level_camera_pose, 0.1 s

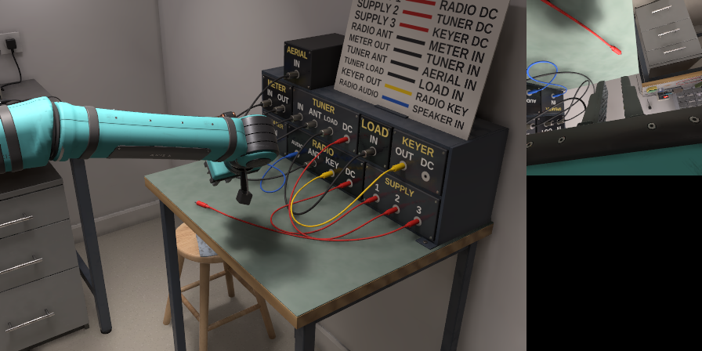R -97 564 1113, -35 68 65, -88 1 -48, 21. Camera 688, 0 45 89, 100 1 0
R476641528465568565412501452021

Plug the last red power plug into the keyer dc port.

R472642529461568562415500447021
